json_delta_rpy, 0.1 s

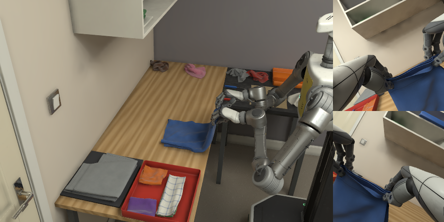R 539 -82 214, 62 19 -76, 78 0 63, 0, tips 17 39 135, 26 54 136, 7 56 137, -11 52 132. L 538 67 214, 61 -19 -77, -78 -1 -62, 0, tips 17 -41 135, 26 -56 136, 9 -58 137, -11 -51 132. Base. Camera 423 1569 1195, 21 -82 -53, -97 -25 0

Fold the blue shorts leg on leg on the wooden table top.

{"right": {"position": {"x": -11.5, "y": 0.4, "z": -12.1}, "rotation": {"roll": 0.1, "pitch": 2.1, "yaw": 0.0}}, "left": {"position": {"x": -11.3, "y": 0.2, "z": -11.0}, "rotation": {"roll": 0.4, "pitch": 2.3, "yaw": 0.0}}}
